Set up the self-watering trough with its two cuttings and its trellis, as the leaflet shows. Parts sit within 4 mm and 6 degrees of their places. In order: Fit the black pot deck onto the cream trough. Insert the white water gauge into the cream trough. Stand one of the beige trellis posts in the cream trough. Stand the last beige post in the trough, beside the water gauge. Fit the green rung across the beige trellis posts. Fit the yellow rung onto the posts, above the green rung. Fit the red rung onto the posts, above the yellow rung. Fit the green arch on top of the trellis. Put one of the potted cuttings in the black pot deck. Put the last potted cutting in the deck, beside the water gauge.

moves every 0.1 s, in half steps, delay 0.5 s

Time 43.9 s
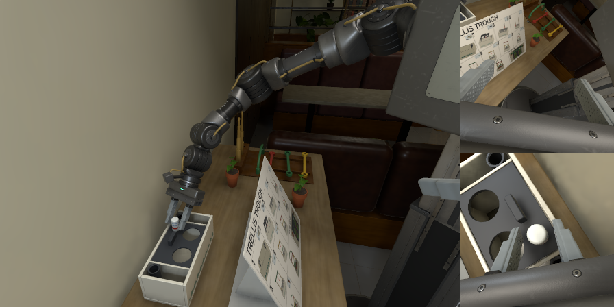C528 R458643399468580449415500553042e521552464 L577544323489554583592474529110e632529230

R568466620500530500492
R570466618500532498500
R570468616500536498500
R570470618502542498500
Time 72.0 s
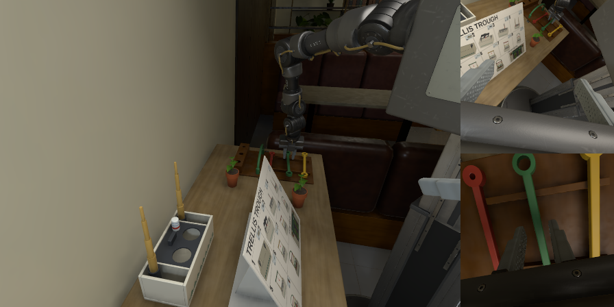C528 R574662532504596527599500485031e558532509 L577544323489554583592475529110e632529230

hold
R502498500500500500469
hold
hold
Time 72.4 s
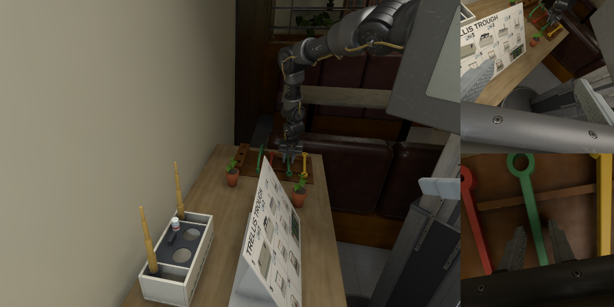C528 R574668534504596527599500485031e562538508 L577544323489554583592475529110e632529230

hold
hold
hold
hold
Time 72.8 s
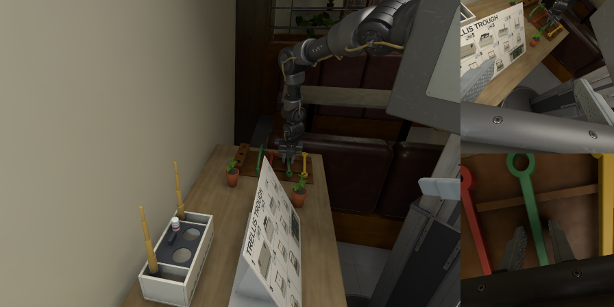C528 R574668534504596527599500485025e562539508 L577544323489554583592475529110e632529230

hold
R498484496500498500500
R492468490500496500500
R474458470500488500500
R454456446500482500500
R436452426500474500500
R424446414500470500500
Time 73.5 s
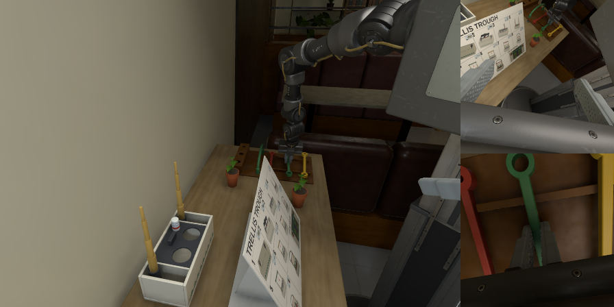C528 R574668534504596527599500485010e562539508 L577544323489554583592475529110e632529230

R420442408500466500500
R420440408500464500500
R420438410500460500500
R420436410500458500500
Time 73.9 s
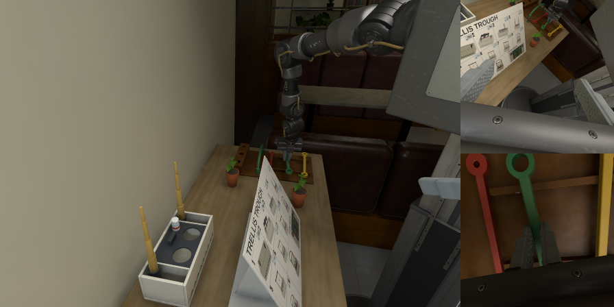C528 R568660527501596528600501493010e554529508 L577544323489554583592475529110e632529230

R422436412500454500500
R422434412500452500500
R422434412498448500500
R422432412498444500500
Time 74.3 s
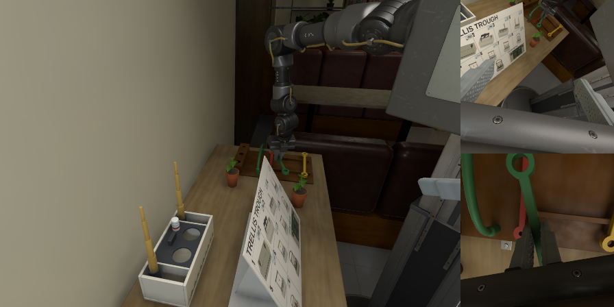C528 R553649510495596528599501517010e545518505 L577544323489554583592475529110e632529230

R424432414500440500500
R428434418500440500500
R432438420500440500500
R434440422500440500500
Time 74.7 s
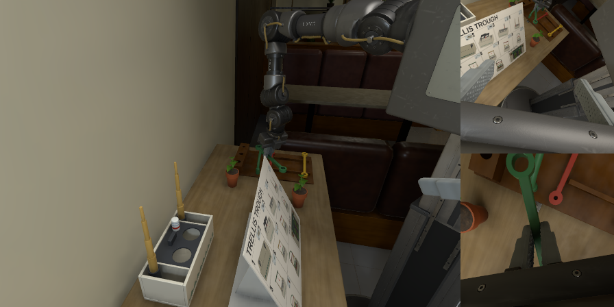C528 R537636492486596525588501547010e540509502 L577544323489554583592475529110e632529230

R436442424500440500500
R438444426500442500500
R440444426500442500500
R442446426500440500500
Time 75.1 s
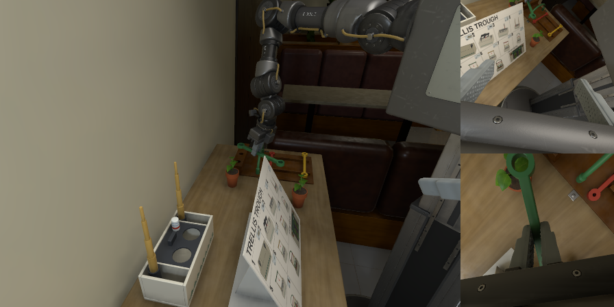C528 R524624478479596518567500575010e538503501 L577544323489554583592475529110e632529230

R440446426500440500500
R440448424500440500500
R440446424500440500500
R442448424500442500500
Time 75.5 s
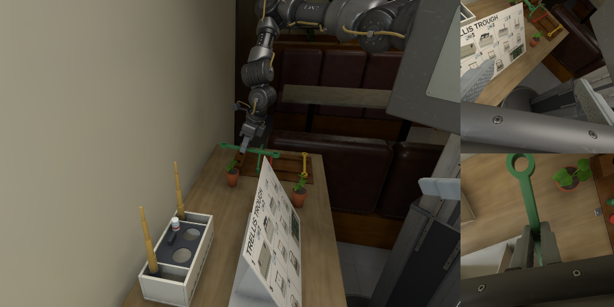C528 R511613463473596509531500595010e537499500 L577544323489554583592475529110e632529230

R446454430500448500500e478624464
R452462436500454500500e462574452
R456466440502458500500e454516456
R458466440500462500500e450488454
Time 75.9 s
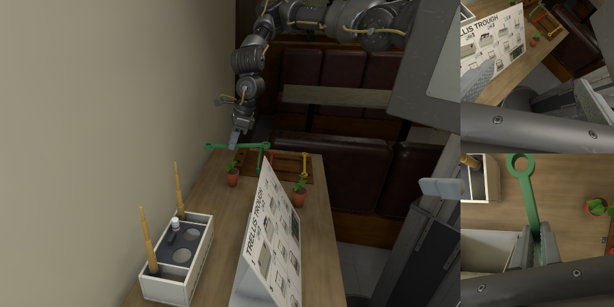C528 R498601446472596496486500599010e538510500 L577544323489554583592475529110e632529230

R458464440500464500500e452480456
R458464440500464500500e454476456
R450464430500460500500e446472442
R438464414498456502500e440470428
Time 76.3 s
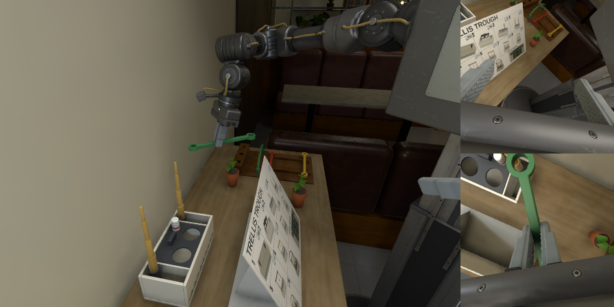C528 R488592433476596487453500588010e532526493 L577544323489554583592475529110e632529230

R430466400498452502500e434468410
R428472392500452502500e432464394
R428488390500456500500e438460386
R432506394500460502500e446460384
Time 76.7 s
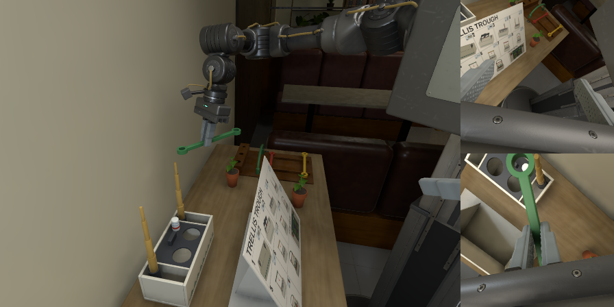C528 R480586421480596482432500573010e522521483 L577544323489554583592475529110e632529230

R442532408500464502500e460470392
R454554428500470502500e470490404
R470564454500476502500
R486560476500484502500
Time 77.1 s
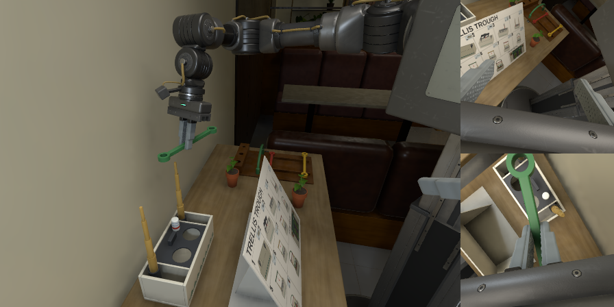C528 R468580405486596476414501551010e512517469 L577544323489554583592475529110e632529230

R498544492500490500500
hold
hold
hold
